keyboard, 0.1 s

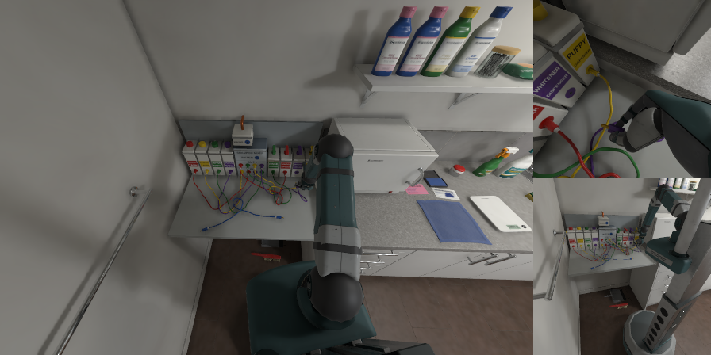R 188 852 662, -56 73 40, 81 59 5, 2, tips 16 35 124, 16 59 125, 7 45 63. Base. Head -10 49. Camera 1790, 0 76 65, 100 0 0

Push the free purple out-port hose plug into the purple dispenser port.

> d3 f8 w22 i1 e3 j1 x2
